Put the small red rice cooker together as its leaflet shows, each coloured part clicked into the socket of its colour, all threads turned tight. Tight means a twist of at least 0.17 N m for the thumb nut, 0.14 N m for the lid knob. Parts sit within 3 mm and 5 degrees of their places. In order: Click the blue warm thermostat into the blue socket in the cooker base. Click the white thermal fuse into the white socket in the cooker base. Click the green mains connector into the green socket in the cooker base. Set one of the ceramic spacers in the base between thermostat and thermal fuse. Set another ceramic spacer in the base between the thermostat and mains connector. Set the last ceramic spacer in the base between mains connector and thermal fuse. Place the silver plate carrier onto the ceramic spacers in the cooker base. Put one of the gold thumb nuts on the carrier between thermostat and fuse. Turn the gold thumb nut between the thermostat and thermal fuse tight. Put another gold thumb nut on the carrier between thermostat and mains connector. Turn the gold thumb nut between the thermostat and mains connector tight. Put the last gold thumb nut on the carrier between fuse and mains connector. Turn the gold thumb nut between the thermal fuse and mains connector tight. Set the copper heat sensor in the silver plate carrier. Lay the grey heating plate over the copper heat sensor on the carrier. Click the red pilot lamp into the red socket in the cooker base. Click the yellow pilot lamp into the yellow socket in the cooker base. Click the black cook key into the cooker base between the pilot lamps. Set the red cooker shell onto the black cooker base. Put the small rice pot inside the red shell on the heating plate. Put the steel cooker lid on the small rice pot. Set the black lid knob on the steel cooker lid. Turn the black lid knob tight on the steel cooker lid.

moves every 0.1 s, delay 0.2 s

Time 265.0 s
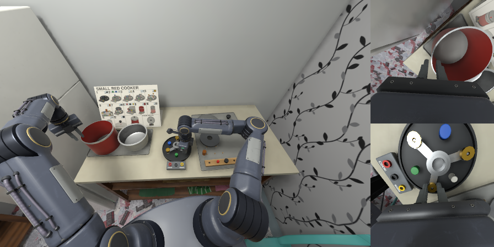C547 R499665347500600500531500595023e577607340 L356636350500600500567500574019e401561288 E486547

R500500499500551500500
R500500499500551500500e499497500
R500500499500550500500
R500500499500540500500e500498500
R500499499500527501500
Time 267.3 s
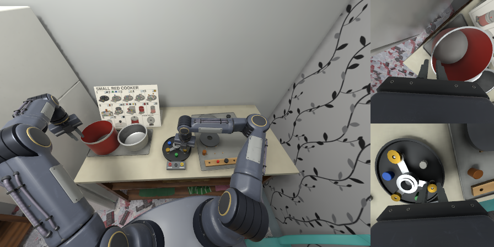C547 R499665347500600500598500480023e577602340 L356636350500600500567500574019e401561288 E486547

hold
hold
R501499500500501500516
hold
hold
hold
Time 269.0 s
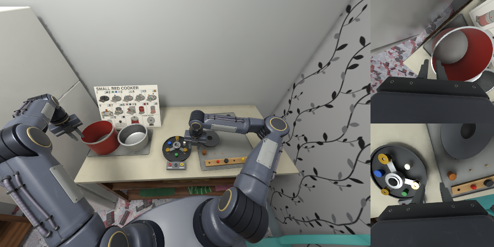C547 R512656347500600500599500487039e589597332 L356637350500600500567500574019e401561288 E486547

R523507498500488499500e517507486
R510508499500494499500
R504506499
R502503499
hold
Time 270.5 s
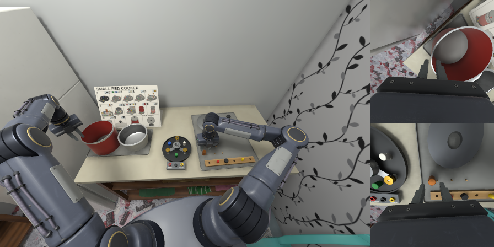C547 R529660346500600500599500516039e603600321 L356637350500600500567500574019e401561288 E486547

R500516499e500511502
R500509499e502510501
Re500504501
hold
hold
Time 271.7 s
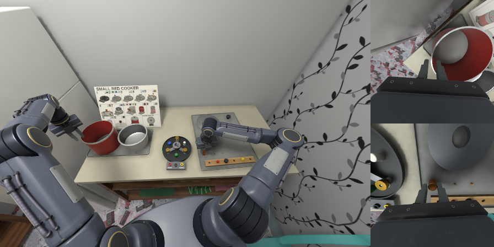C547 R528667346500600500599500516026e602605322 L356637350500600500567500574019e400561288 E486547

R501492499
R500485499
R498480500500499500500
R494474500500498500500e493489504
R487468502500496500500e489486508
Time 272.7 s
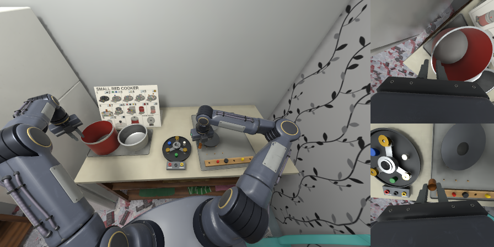C547 R520650348500600500597500523023e593596328 L355637350500600500567500574019e400561288 E486547

R455497508501488500500
R458500507500489501500
R461504506500490501500
R471508505501492501500e471510511
R484511503501495500500
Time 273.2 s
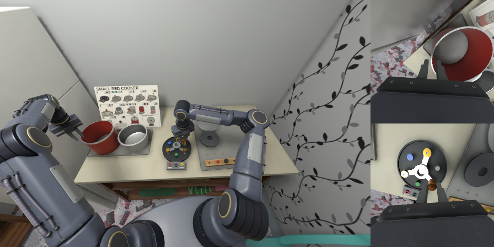C547 R494647353501600500589500546023e571596341 L356637350500600500567500574019e401561288 E486547

R495510501500498500500
R499504499
hold
R501500499
hold
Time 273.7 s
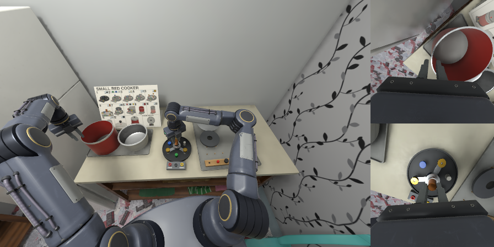C547 R485651355500600500585500553023e563599344 L356637350500600500567500574019e401561288 E486547

hold
hold
R501499499
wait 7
R501500499
R502502499
R503504499
R502504499
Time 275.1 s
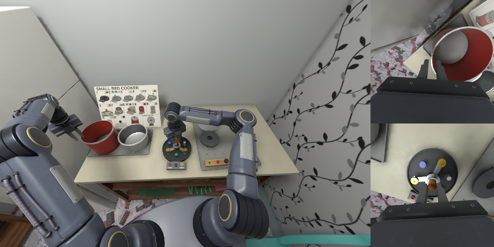C547 R486651355500600500585500553023e563599344 L356637350500600500567500574019e401561288 E486547

R501505499
R500505499
R501504499
R501504499
R501505500
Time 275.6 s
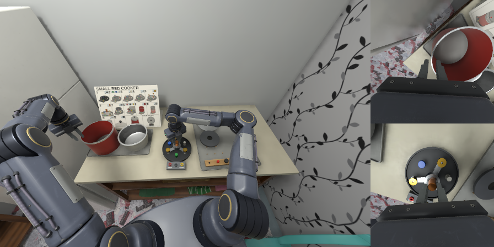C547 R486654354501600500585500553023e563600344 L356637350500600500567500574019e401561288 E486547

R500505500
R500504499
R501504499
R501505499
R501505499
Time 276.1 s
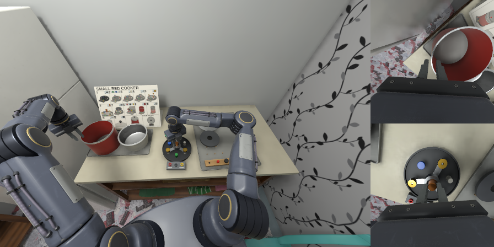C547 R486657355500600500585500553023e563601344 L356637350500600500567500574019e401561288 E486547

R501503499
hold
hold
R500500499500500500540
R500500499500500500540
R501499499500500500540
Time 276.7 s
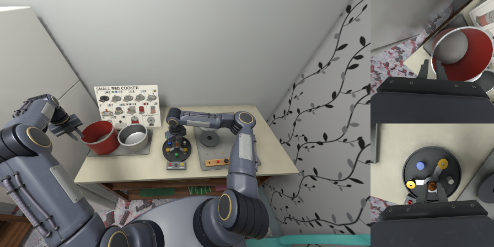C547 R486659354500600500585500553023e564602345 L356637350500600500567500574019e401561288 E486547

R501499499500500500540
R501499500500500500527e499505501
hold
R500499499
R501492499
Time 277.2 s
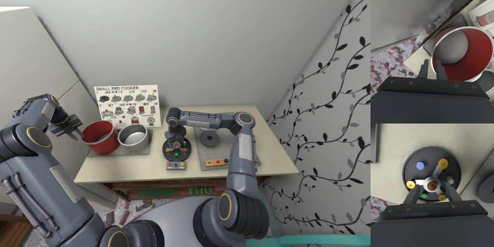C547 R486659355501600500585500553065e564603345 L356637350500600500567500574019e401561288 E486547

R504484500501501500500
R516482504501504500500
R530484508500507501500e527492490
R541488511500509501500e534497487
R545494512500511500500e535498485
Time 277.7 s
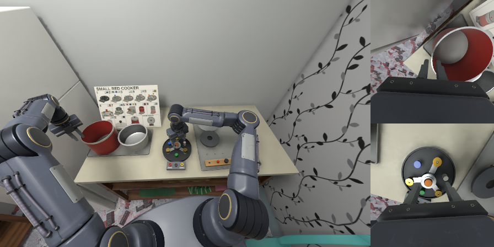C547 R489654355501600501586499551065e566600344 L356637350500600500567500574019e401561288 E486547

R547498513500511500500e536497482
R548499513500511500500e534499481
R548500513500512500500e532500480
R548501513500512500500e530500479
R547502513500511500500e527500479
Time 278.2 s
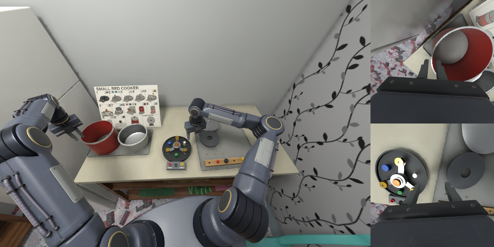C547 R515651363500600500595500531065e586598334 L356637350500600500567500574019e401561288 E486547

R545503513500511500500e523502481
R543505512500511499500e520501482
R540507511500509499500e517503484
R535511509500508500500e514506487
R530515508500507500500e512508489
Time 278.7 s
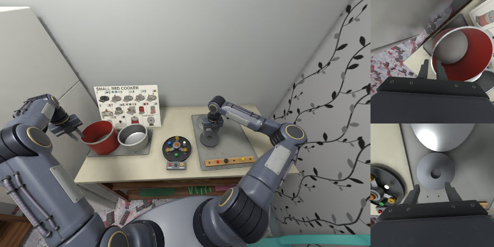C547 R540653370500600500599500511065e600598323 L356637350500600500567500574019e400561288 E486547

R519516505501505500500e507509494
R508514502
R502509500
R501505499
hold
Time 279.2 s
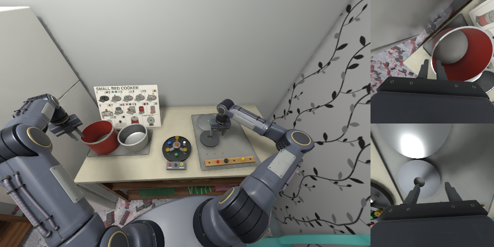C547 R551661374500600500600500502065e606602317 L355636350500600500567500574019e400561288 E486547

R500500499
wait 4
R499499499
hold
hold
hold
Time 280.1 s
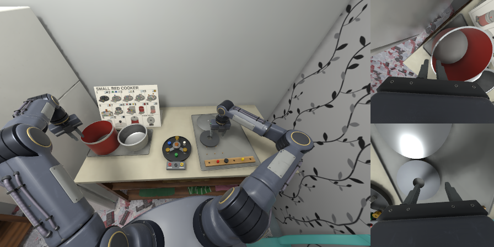C547 R551662374500600501600500502065e606603318 L356636350500600500567500574019e400561288 E486547

R500499499
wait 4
R500507499
R499515499499501500500
R499518499
R500515499e500511502
R501509499
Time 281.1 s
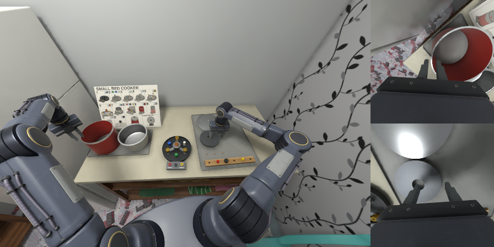C547 R550666374500600500600500501065e606604318 L355636350500600500567500574019e400561288 E486547

R500502499
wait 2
R500499499500500500460
R500499499500500500460
R500499499501500500460
R500499499501500500460
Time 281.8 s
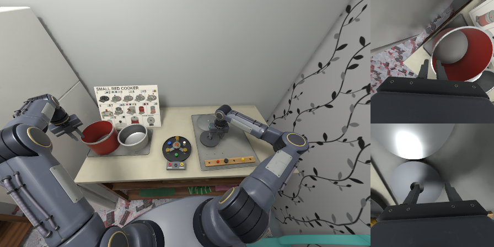C547 R550670373500600500600500501065e606607318 L356637350500600500567500574019e400561288 E486547

R500499499500500500490
R500499499500500500490
R500498499500500500490
R500494499
R500487499
R498479499500499500500
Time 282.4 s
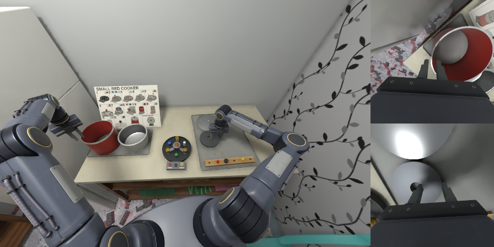C547 R550670373500600500600500501050e606607318 L356637350500600500567500574019e400561288 E486547

R494473498500498500500e497491502
R485470496500496501500
R475468493500493501500
R465472491500490500500
R458480489500489500500e479493519
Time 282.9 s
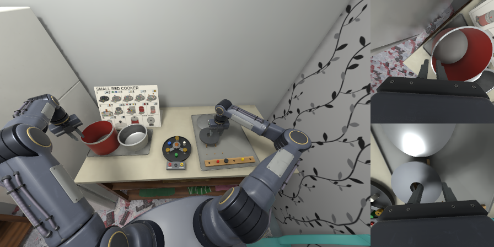C547 R547659373500600500600500504050e605602319 L355637350500600500567500574019e400561288 E486547

R454486488500488500500e475498522
R452491488500487501500e473498522
R451493487500486501500e470500523
R452495487500486501500e468501522
R455498488500487501500e467501520
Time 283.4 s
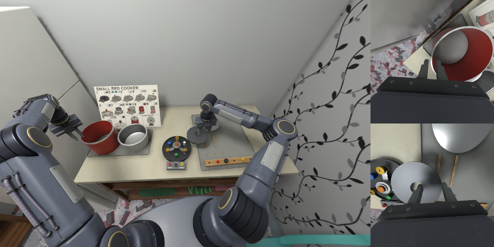C547 R525649367500600500597500525050e593597329 L356637350500600500567500574019e401561288 E486547

R457499489500488501500e468503518
R460502489500489501500e467506517
R466506491500491500500e471508514
R477510494500494500500e481507509
R489512496500497501500
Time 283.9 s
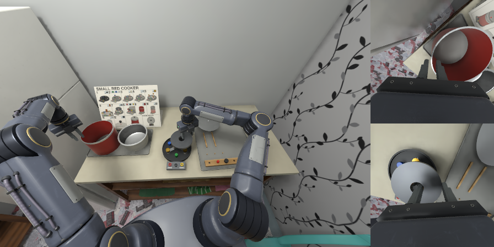C547 R501649361500600500588500548050e575598340 L356637350500600500567500574019e401561288 E486547

R497508498
hold
R501498499
hold
hold
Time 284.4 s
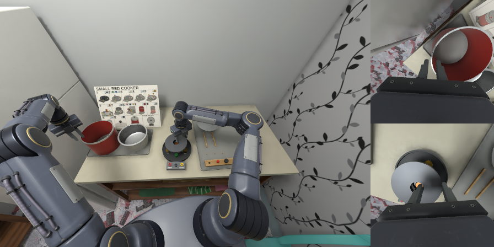C547 R494654360500600500585500553050e570600342 L356637350500600500567500574019e401561288 E486547

hold
hold
R501499500
hold
R501498499
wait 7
R501500499
R501502499
R501504499
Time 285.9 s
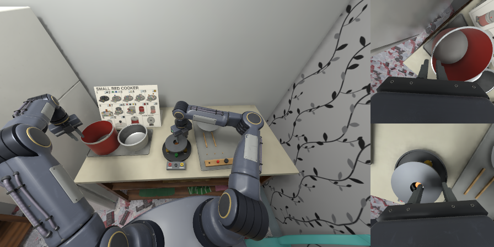C547 R494654360500600500585500553050e570600342 L356637350500600500567500574019e401561288 E486547

R501504499
R501504499
R501504499
R501504499
R501503499
